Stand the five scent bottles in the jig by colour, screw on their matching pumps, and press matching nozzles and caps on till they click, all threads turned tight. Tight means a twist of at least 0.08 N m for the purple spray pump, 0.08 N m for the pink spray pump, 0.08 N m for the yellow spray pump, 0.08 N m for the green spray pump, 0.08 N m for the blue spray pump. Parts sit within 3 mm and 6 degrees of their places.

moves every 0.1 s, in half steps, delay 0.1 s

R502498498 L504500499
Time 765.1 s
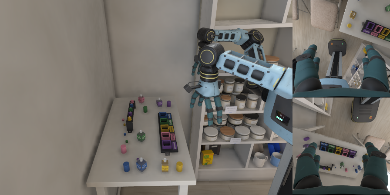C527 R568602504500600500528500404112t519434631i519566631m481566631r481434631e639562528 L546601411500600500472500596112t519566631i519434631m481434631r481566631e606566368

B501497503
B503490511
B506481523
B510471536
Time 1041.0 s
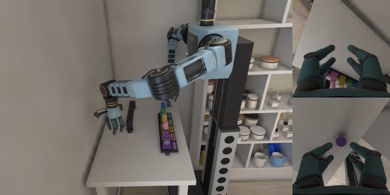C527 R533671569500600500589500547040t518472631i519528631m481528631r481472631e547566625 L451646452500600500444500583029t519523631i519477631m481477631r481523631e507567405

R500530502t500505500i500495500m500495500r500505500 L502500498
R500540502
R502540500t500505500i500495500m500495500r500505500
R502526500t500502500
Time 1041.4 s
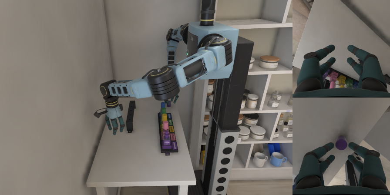C527 R533676570500600500589500547032t518476631i519524631m481524631r481476631e546568625 L451646452500600500444500583029t519523631i519477631m481477631r481523631e507567405

R502514498t500505499i500492498m500492498r500508498
Rt500502499i500497499m500496499r500504499
R502500498t500506498i500491497m500491497r500509497
Rt500510497i500486496m500487496r500513496
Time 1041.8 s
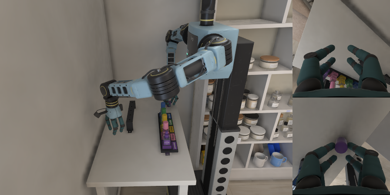C527 R533679570500600500589501547026t518479631i519521630m481519630r481481630e544570624 L451646452500600500444500583029t519523631i519477631m481477631r481523631e507567405

R502496498t500510497i500485495m500487496r500513496
R500480498500498500500t500510497i500484495
R494458497500494500500t500511497
R475434491500488500500i500484495
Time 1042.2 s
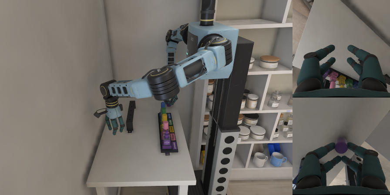C527 R533677570500600500588501547024t518480630i519520630m481507627r481493627e544570624 L451646452500600500444500583029t519523631i519477631m481477631r481523631e507567405

R451418481500482500500
R426414462500474500500
R410418445500470500500e447492488
R404428426500464500500
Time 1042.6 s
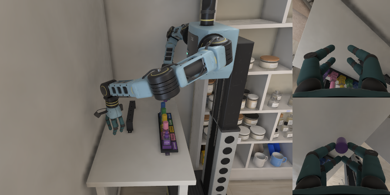C527 R523663565500600500582500558024t518481630i519521631m481507627r481493627e544565625 L451646452500600500444500583029t519523631i519477631m481477631r481523631e507567405

R407438410500462500500
R417448396500458500500
R430454384500456500500
R446460374500454502500
